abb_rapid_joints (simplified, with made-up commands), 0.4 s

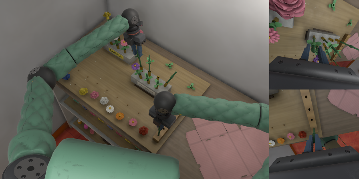R joints 78 33 -98 126 -107 84 -65, 543 -11 947, 0 0 -100, -36 -93 0, 7. L joints 63 34 -58 77 81 -98 17, 899 210 991, -16 -24 -96, -34 -90 28, 27. Torso joints 775. Base. Camera 6 -60 2017, 54 17 -83, 31 -95 0
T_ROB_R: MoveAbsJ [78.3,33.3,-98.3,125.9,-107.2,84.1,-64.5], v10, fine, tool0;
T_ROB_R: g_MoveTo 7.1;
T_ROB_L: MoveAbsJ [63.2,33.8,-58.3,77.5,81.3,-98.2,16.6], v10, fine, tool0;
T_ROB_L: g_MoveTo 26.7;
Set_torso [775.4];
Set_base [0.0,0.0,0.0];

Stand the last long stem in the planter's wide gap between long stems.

T_ROB_R: MoveAbsJ [82.0,34.5,-94.8,127.0,-101.5,86.7,-65.7], v150, fine, tool0;
T_ROB_R: g_MoveTo 0.1;
T_ROB_L: MoveAbsJ [64.9,35.2,-57.0,79.4,82.3,-101.0,18.1], v150, fine, tool0;
